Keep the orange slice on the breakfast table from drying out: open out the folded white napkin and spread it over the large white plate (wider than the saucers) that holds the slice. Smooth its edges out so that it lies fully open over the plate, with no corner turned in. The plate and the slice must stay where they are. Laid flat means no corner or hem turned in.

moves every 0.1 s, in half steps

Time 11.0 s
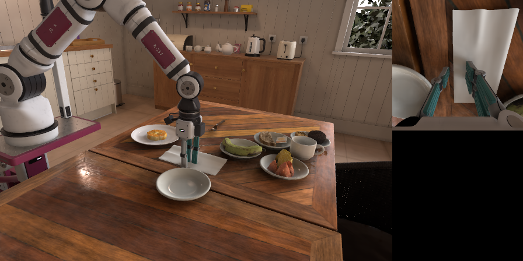C523 R497602427500600500545500589036e432481438

R499498503
R499498503500500500495
R500498504
R500498504498500501496
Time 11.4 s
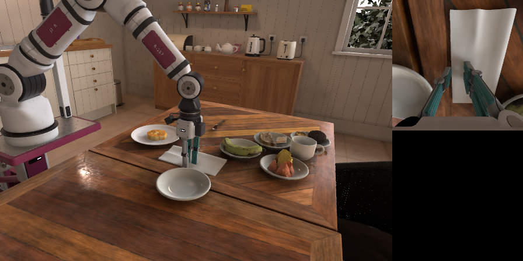C523 R497602428500600500545500589026e432482438

R500498504
R500498504500500500496
R500498504
R502498504
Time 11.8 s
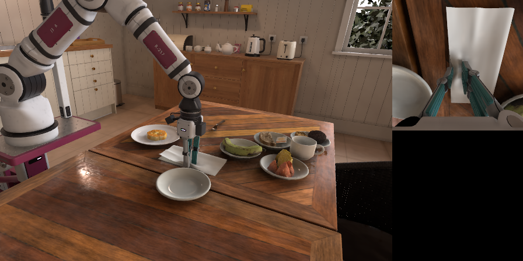C523 R498602429500600500545500589019e433482439

hold
R498498501
hold
hold
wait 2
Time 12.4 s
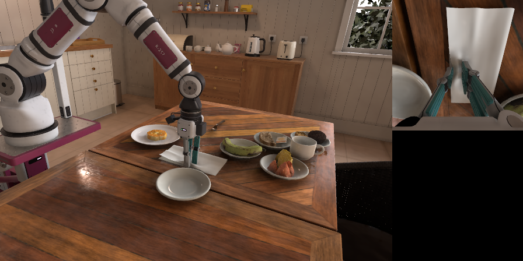C523 R498602429500600500545500589019e433482439

R499498503496500502496
R500498504491500504491
R501496506487500506500
R501496506482500509497
